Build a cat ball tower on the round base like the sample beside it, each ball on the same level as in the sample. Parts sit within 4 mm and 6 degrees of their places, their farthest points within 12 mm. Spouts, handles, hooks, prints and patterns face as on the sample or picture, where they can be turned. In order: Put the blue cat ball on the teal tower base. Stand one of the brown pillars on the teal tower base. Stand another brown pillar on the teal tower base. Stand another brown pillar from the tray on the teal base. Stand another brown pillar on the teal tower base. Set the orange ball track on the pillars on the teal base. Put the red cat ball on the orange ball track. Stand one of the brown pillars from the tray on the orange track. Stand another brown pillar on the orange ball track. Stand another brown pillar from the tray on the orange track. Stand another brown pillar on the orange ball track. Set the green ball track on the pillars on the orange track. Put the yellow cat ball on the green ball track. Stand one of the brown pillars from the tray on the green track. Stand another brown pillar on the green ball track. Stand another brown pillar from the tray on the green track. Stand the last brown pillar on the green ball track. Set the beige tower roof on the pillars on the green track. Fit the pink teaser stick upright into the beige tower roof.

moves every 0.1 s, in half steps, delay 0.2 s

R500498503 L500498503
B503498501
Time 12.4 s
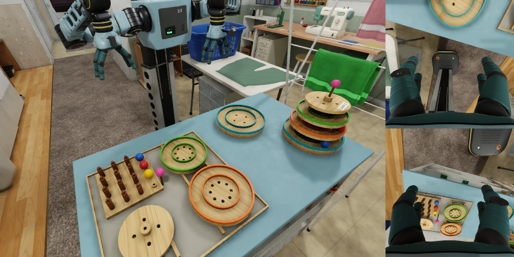C539 R426569420500600500570500572112t519434631i519566631m481566631r481434631e371546462 L525575466500600500430500429111t519566631i519434631m481434631r481566631e551532538

B512492505
B524484510
B535476515
B544471518
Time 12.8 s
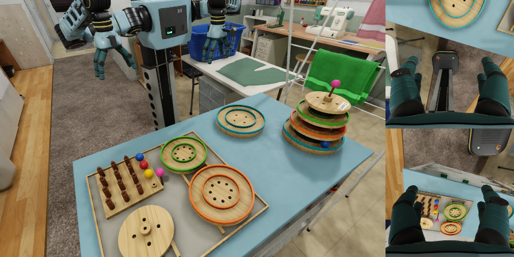C539 R428568417500600500569500572112t519434631i519566631m481566631r481434631e372546459 L526574465500600500431500428111t519566631i519434631m481434631r481566631e552532536

L503504494 B551467520
B554465521
B554465522
B550467521
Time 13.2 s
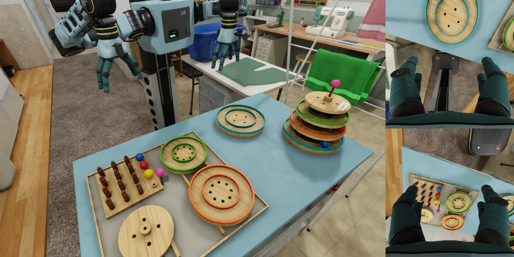C539 R440569393500600500565500576112t519434631i519566631m481566631r481434631e382546436 L536575446500600500434500424111t519566631i519434631m481434631r481566631e557532521

B544471518
B534477514
B523484510
B511492505
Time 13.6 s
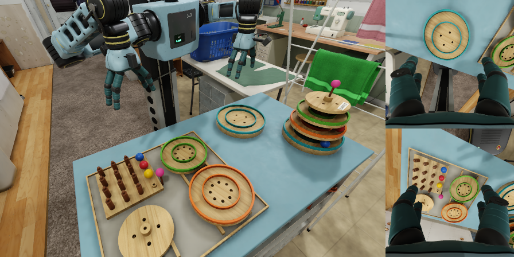C539 R455569369500600501561500579112t519434631i519566631m481566631r481434631e394546408 L548575427500600501439500421111t519566631i519434631m481434631r481566631e565532503

hold
hold
hold
hold
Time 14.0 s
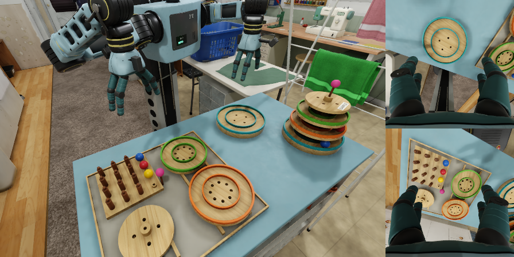C539 R458569365500600500560500580112t519434631i519566631m481566631r481434631e398547399 L550574424500600500440500420111t519566631i519434631m481434631r481566631e568532498

hold
hold
hold
hold
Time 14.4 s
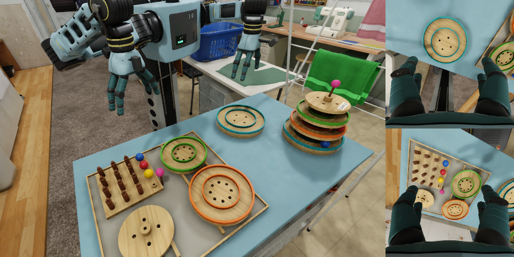C539 R458569364500600501560500580112t519434631i519566631m481566631r481434631e399546399 L550575424500600500440500420111t519566631i519434631m481434631r481566631e567532498

R499500504 L499502504
R500514503e501514499 L500514503e497516497
R500532500e501532499 L500532503e497534497
R500550503e501550499 L500550503e497552497
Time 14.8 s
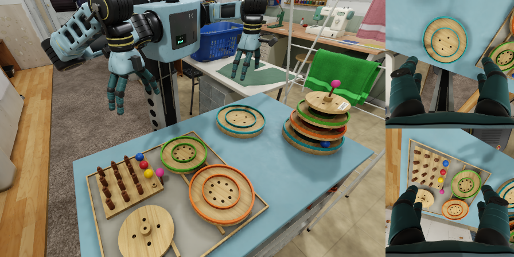C539 R458569365500600500560500580112t519434631i519566631m481566631r481434631e399546399 L550575424500600500440500420111t519566631i519434631m481434631r481566631e567532498

R500556503e501558499 L500558503e497560497
R499556504e501558499 L500556503e497558497
R499544504e503548497 L500544503e497546497
hold
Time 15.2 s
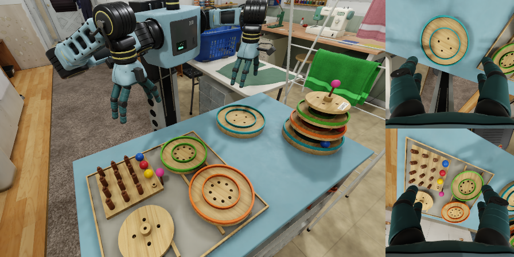C539 R458577365500600500560500580112t519434631i519566631m481566631r481434631e398553399 L550583424500600500440500420111t519566631i519434631m481434631r481566631e567539498

hold
L499502504
hold
hold
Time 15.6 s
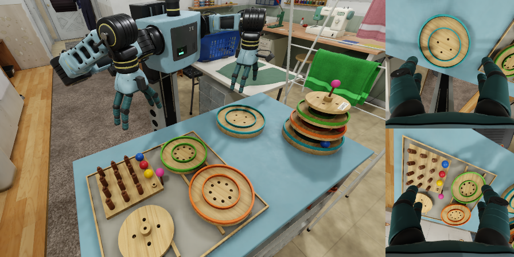C539 R458581365500600500560500580112t519434631i519566631m481566631r481434631e399559399 L550587424500600500440500420111t519566631i519434631m481434631r481566631e567545498

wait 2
Rt500494497i500506497m500506497r500494497
Rt500484492i500516492m500516492r500484492
Rt500476486i500524486m500524486r500476486
Rt500477484i500524484m500524484r500476484
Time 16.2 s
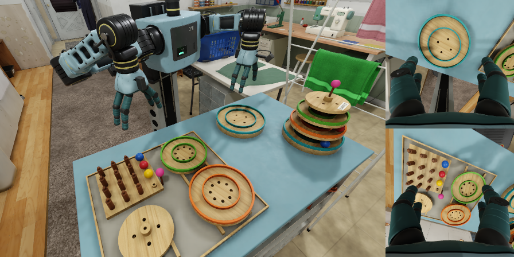C539 R458581365500600500560500580112t519431630i519568630m481568630r481432630e399559399 L550587424500600500440500420111t519566631i519434631m481434631r481566631e567545498

hold
hold
hold
hold
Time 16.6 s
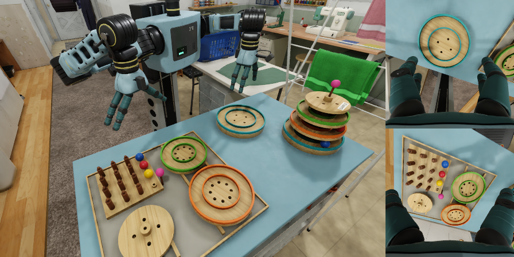C539 R458581365500600500560500580112t519407614i519592615m481592615r481408615e399559399 L550587424500600500440500420111t519566631i519434631m481434631r481566631e567545498

R490508504500506500500t500508506i500493505m500493505r500507505 L508498523500496500500
R477522505500514500500t500513509i500487508m500487508r500513508 L519498543500492500500
R462544509500524500500t500513508e478538529 L534498573500484500500
R455560511500532500500t500512508i500490506m500490506r500510506 L545498596500478500500
R453576512500536500500t500511507i500490507m500490507r500510507 L555500617500472500500
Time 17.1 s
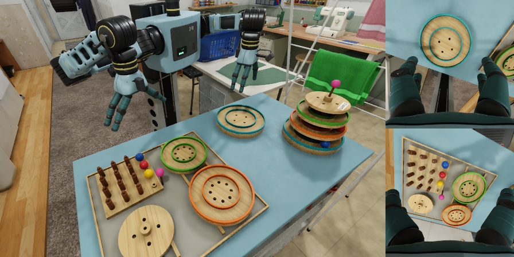C539 R457583365500600500562500579112t519412618i519589618m481589618r481411618e398560400 L551587426500600500441500419111t519566631i519434631m481434631r481566631e569545500

R459582509500536500500t500513508i500489507m500489507r500511507e474554548 L562500630500468500500
R469576508500532500500t500514506i500486508m500486508r500514508e481546541 L564500635501464501500
R477562505500526500500t500513504i500485505m500485505r500515505 L564500638501462501500
R487542504499518501500t500511502i500486504m500486504r500514504 L561500633501462501500
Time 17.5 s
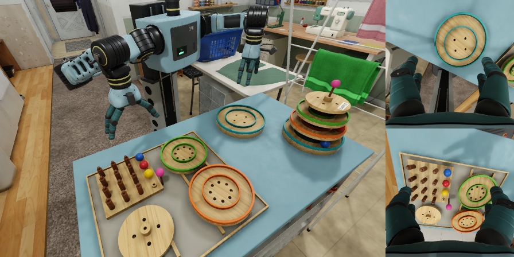C539 R450594366500600501575500566112t519427627i519576626m481576626r481424626e393568408 L560587443500600499453499412111t519566631i519434631m481434631r481566631e579546516

R491526503499512501500t500514501i500489502m500489502r500511502 L557500623503466500500
R496512504t500513500i500487500m500487500r500513500 L540498587503476500500
Rt500512500i500488500m500488500r500512500
Rt500511500i500489500m500489500r500511500 L507500518
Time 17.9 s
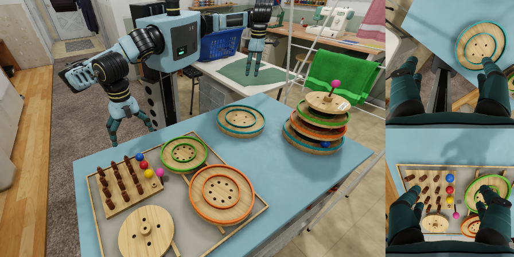C539 R447603366500600500583500556103t519442631i519561631m481561631r481439631e391572412 L570587464500600499472499404111t519566631i519434631m481434631r481566631e585548538

Rt500512500i500488500m500488500r500512500
Rt500512500i500488500m500488500r500512500
Rt500512500i500489500m500489500r500511500
Rt500512500i500489500m500489500r500511500
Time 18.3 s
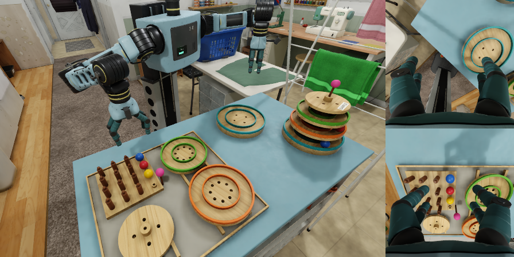C539 R447604366500600500584500555075t519457631i519548631m481548631r481452631e391572412 L572587470500600500478500403111t519566631i519434631m481434631r481566631e585548544

Rt500512500i500488500m500488500r500512500
R499498504t500505500i500488500m500488500r500512500 L500498506
R500496506t500505500i500488500m500488500r500512500
Rt500508498i500489498m500489498r500511498
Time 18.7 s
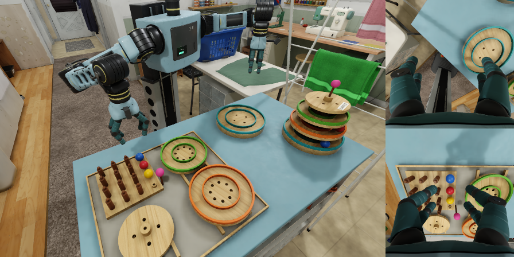C539 R447603366500600500584500555047t519472631i519535631m481535631r481465631e391572412 L572587470500600500478500403111t519566631i519434631m481434631r481566631e585548544

Rt500503500i500496500m500496500r500503500
Rt500509497i500487496m500487496r500513496
Rt500498501i500500501m500500501r500500501
hold
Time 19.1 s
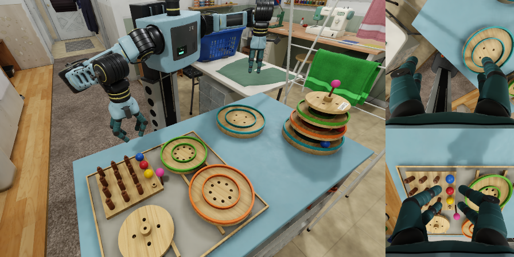C539 R447603367500600500584500555028t519479630i519523631m481523631r481477631e391573412 L572587470500600500478500403111t519566631i519434631m481434631r481566631e585548544

R499508504
R497530506
R498554507i500501500m500501500r500499500
R498576507499502499500e495528524
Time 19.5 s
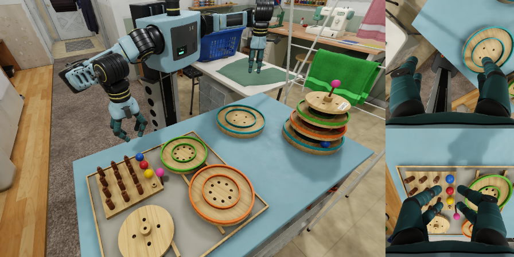C539 R447603367500600500584500555028t519478631i519522631m481522631r481478631e391573413 L572587470500600500478500403111t519566631i519434631m481434631r481566631e585548544

R500584506e497530523
R500580506
R500564503
R499546504
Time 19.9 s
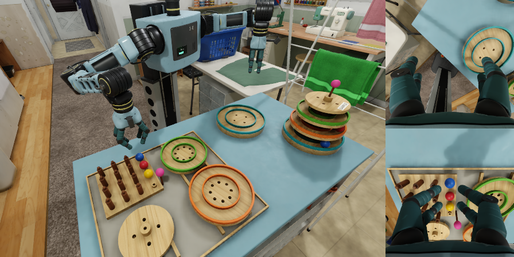C539 R447614367500600500584500554029t519477631i519523631m481523631r481477631e390576416 L572587470500600500478500403111t519566631i519434631m481434631r481566631e585548544

R500528503e503512506
R500514503e504512504
hold
hold
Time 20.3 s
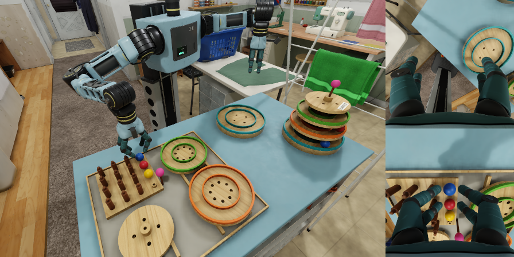C539 R446623368500600500584500554029t519477631i519523631m481523631r481477631e389578418 L572587470500600500478500403111t519566631i519434631m481434631r481566631e585549544

hold
R499514501
R499530501
R497542503e503514506
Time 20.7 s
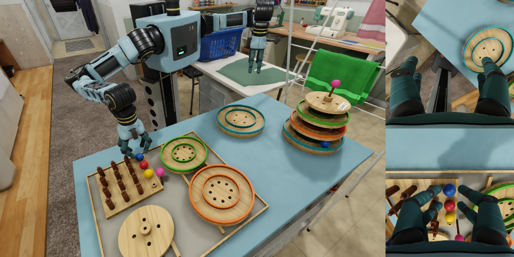C539 R447624367500600500584500554029t519477631i519523631m481523631r481477631e390579418 L572587470500600500478500403111t519566631i519434631m481434631r481566631e585548544

R497542503e507524510
R499534501e508526509
R500524503
R500514503
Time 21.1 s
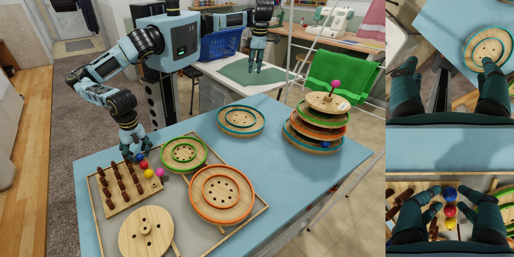C539 R446630367500600500584500554029t519477631i519523631m481523631r481477631e390581419 L572587470500600500478500403111t519566631i519434631m481434631r481566631e585548544

hold
hold
hold
hold
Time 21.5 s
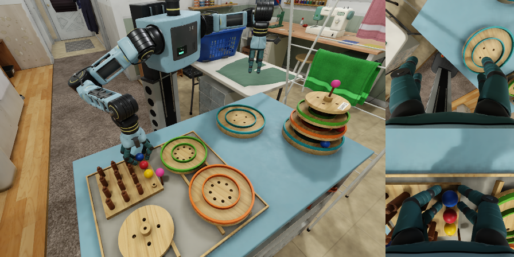C539 R446633367500600500584500554029t519477631i519523631m481523631r481477631e391583420 L572587470500600500478500403111t519566631i519434631m481434631r481566631e585548544

Re508520503
Re518542510
Re529560516
Rt500505500i500495500m500495500r500505500e535564516
hold
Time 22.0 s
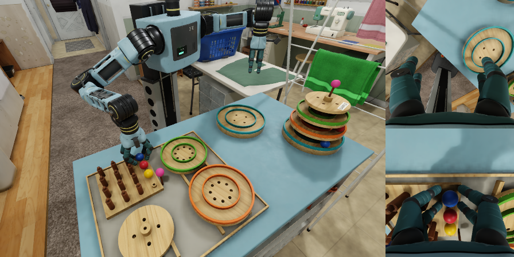C539 R446633367500600500584500554029t519477631i519523631m481523631r481477631e392586421 L572587470500600500478500403111t519566631i519434631m481434631r481566631e585549544

Rt500506500i500495500m500495500r500505500
Rt500506500i500495500m500495500r500505500
Rt500505500i500495500m500495500r500505500
Rt500501500i500499500m500499500r500501500
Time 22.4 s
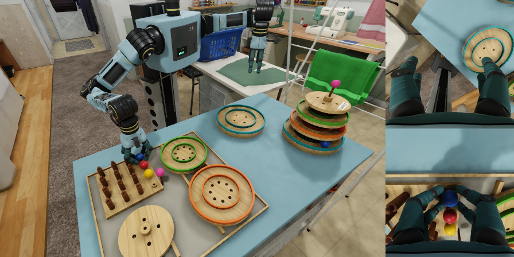C539 R446633367500600500584500554019t519483631i519518631m481518631r481482631e396594423 L572587470500600500478500403111t519566631i519434631m481434631r481566631e585549544

Rt500504498i500493498m500493498r500507498
Rt500505498i500493497m500493497r500507497
R500496503e496492496
R500480503i500495498m500495498r500505498e492482491
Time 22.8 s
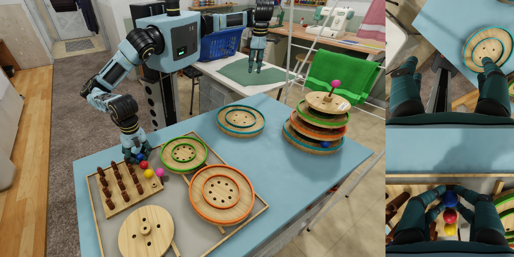C539 R446633367500600500584500554011t519487631i519514631m481514631r481486631e396594423 L572587470500600500478500403111t519566631i519434631m481434631r481566631e585549544

R501458504i500496499e493478484
R514438509500496500500r500504499
R532428516500494500500
R566434528500486500500
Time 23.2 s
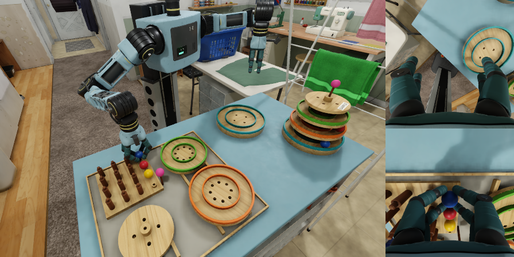C539 R447630368500600500584500554008t519488630i519512630m481513630r481488630e395592422 L572587470500600500478500403111t519566631i519434631m481434631r481566631e585548544

R596444538500480500500
R621460547500472500500
R632474553500466500500
R638486556501462499500
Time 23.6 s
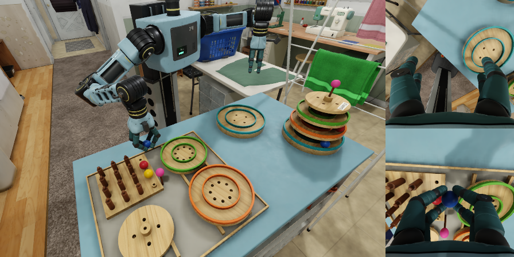C539 R457620372500600499580501561008t519488630i519512630m481512630r481487630e397589415 L572587470500600500478500403111t519566631i519434631m481434631r481566631e585548544

R638494559501460499500
R617498551501466499500e561378405
R588500540501474499500e558418433
R569500528503480497500e557498464
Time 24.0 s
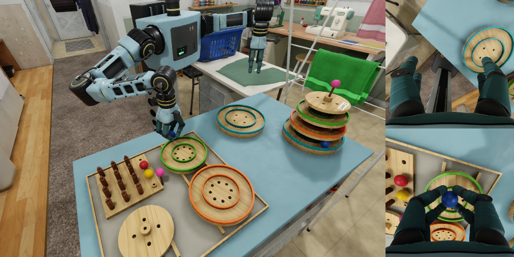C539 R480617381499600499565501576008t519488630i519512630m481513630r481488630e405578399 L572587470500600500478500403111t519566631i519434631m481434631r481566631e585548544

R565500527501482496500
R583502534501476496500
R608502543500468497500e625594488
R629500550500462500500e650584491
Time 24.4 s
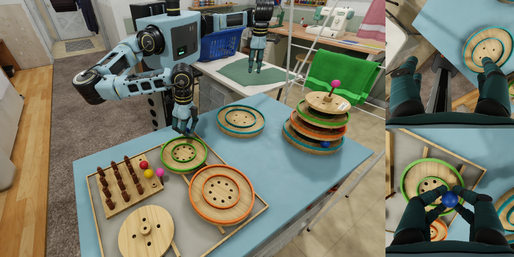C539 R492618385500600500555500583008t519488630i519512630m481512630r481487630e415571390 L572587470500600500478500403111t519566631i519434631m481434631r481566631e585548544

R639500557500458500500
R640500559499458499500
R638504559499460499500
R633506555499464499500
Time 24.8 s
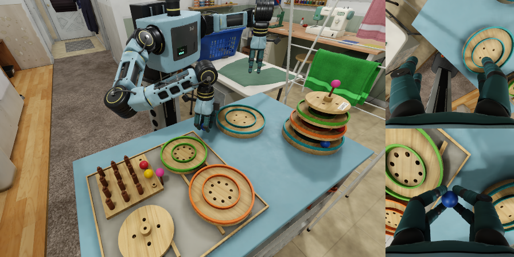C539 R512618393499600501537500593008t519488630i519512630m481512630r481487630e437586389 L573587470500600500478500403111t519566631i519434631m481434631r481566631e585548544

R628510552499468499500
R615514547499474499500e608492526
R600518543500478497500e589476517
R577526534e562470510
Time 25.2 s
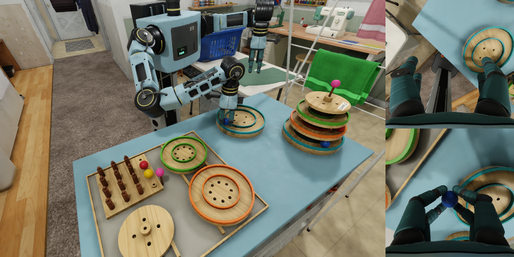C539 R534619402499600500517500599008t519488630i519512630m481512630r481487630e461589392 L573587470500600500478500403111t519566631i519434631m481434631r481566631e585548544

R553534524500492497500e540472503
R531536512500498497500e520484500
R513532504
R503522500
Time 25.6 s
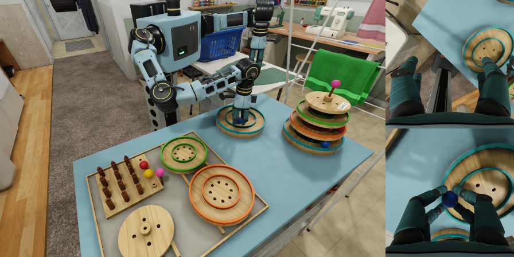C539 R547624407499600500509501600008t519488630i519512630m481512630r481488630e473585394 L573587470500600500478500403111t519566631i519434631m481434631r481566631e585548544

hold
R497504500
hold
hold
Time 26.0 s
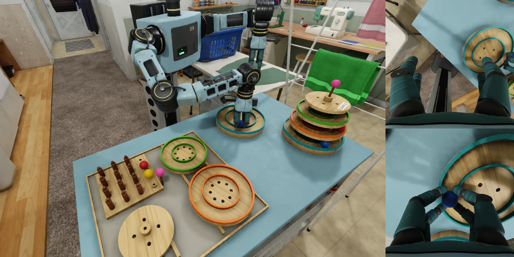C539 R548627407500600500509500600008t519488630i519512630m481512630r481488630e474585394 L573587470500600500478500403111t519566631i519434631m481434631r481566631e585548544

hold
hold
R497500500
hold
hold
R497500500
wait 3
R497510500
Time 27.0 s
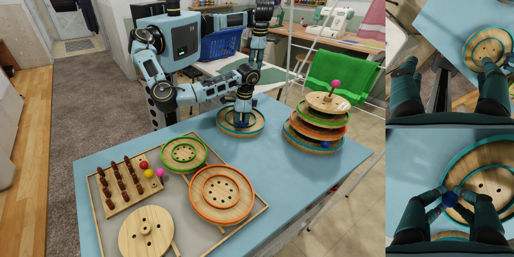C539 R548628407500600500509500600008t519488630i519512630m481512630r481488630e474585394 L573587470500600500478500403111t519566631i519434631m481434631r481566631e585548544

R497520497i500495498m501497499
R497520497
hold
R497502500
hold
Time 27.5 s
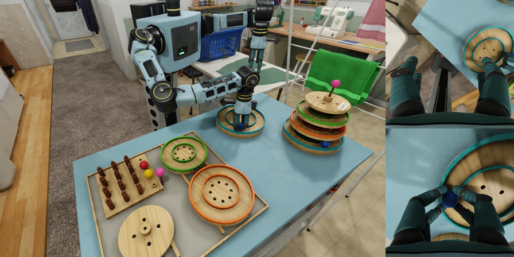C539 R548630407500600500509500600008t519488630i519512630m481513630r481488630e473586394 L573587470500600500478500403111t519566631i519434631m481434631r481566631e585548544

hold
hold
Rt500501500i500498499m500498500r500502499
Rt500499500i500501500m500501500r500499500
R499498501t500498500i500502500m500502500r500498500
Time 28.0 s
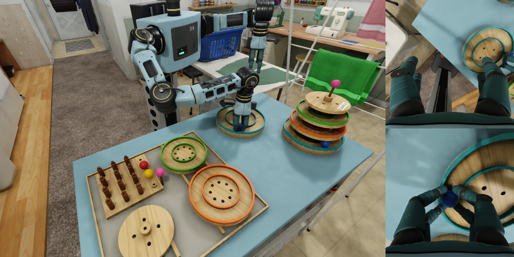C539 R548631407500600500509500600008t519488630i519512630m481513630r481487630e473586394 L573587470500600500478500403111t519566631i519434631m481434631r481566631e585548544

Rt500496500i500504500m500504500r500496500
Rt500492500i500507500m500508500r500493500
Rt500490500i500509500m500509500r500491500
Rt500493501i500506501m500507501r500494501
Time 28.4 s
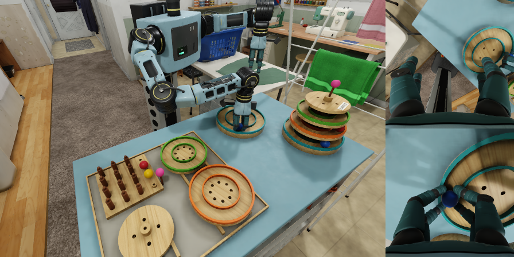C539 R548630407500600500509500600013t519486630i519515630m481515630r481485630e473586394 L573587470500600500478500403111t519566631i519434631m481434631r481566631e585548544

Rt500497501m500502501r500497501
R499488501
R497470500m500499500
R487450493499502499500
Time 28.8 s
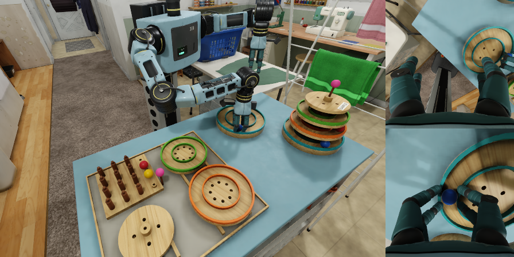C539 R548630407500600500509500600028t519478631i519521631m481522631r481479631e473586394 L573587470500600500478500403111t519566631i519434631m481434631r481566631e585548544

R472434480499506499500
R447432460497514497500e453462462
R422438436496522496500e422458453
R402452419493528493500
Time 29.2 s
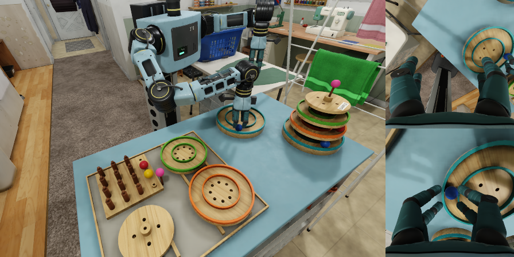C539 R546623405501600499511501599028t519478631i519522631m481521631r481478631e472584393 L573587470500600500478500403111t519566631i519434631m481434631r481566631e585548544

R390464412493534493500
R386476408492536491500
R381482406492540491500
R383488405489542491500
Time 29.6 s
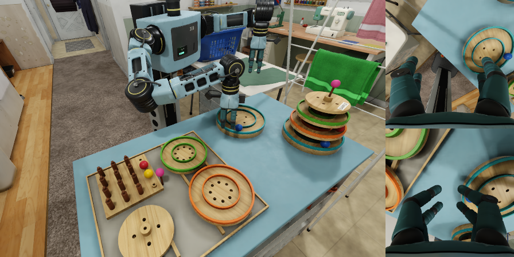C539 R531615392505600495526503596028t519478631i519522631m481521631r481478631e457578386 L573587470500600500478500403111t519566631i519434631m481434631r481566631e585548544

R381490406489542491500
R381492406489544491500
R381490406490544490500
R380490408490546490500
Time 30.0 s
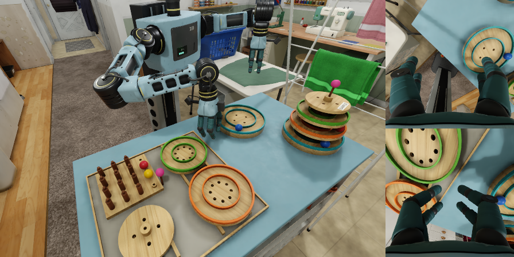C539 R512613376509599488548506587028t519478631i519522631m481521631r481478631e435572384 L572587470500600500478500403111t519566631i519434631m481434631r481566631e585548544

R381490409489546491500
R381490409489546491500
R381490409487544490500
R381490409489544489500
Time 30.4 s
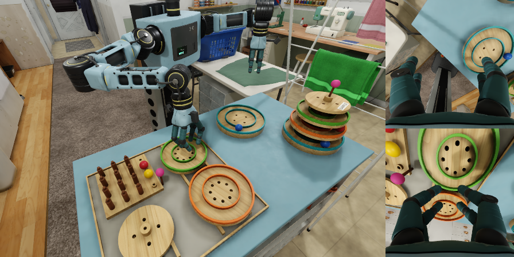C539 R493612360510598481569507572028t519478631i519522631m481521631r481478631e414559388 L572587470500600500478500403111t519566631i519434631m481434631r481566631e585549544

R380490410489544489500
R381490412490544490500
R381492412489544491500
R381494412489542491500
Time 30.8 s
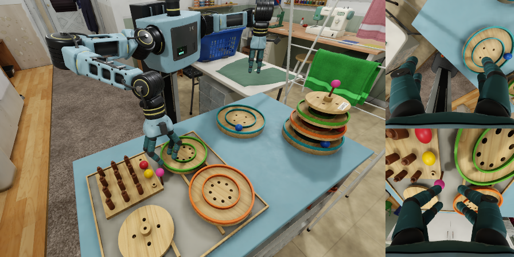C539 R474610345511595472585505552028t519478631i519522631m481521631r481478631e403544396 L572587470500600500478500403111t519566631i519434631m481434631r481566631e585549544

R381498412489540491500
R385506413490536493500
R392514420490532493500
R405526431492528494500
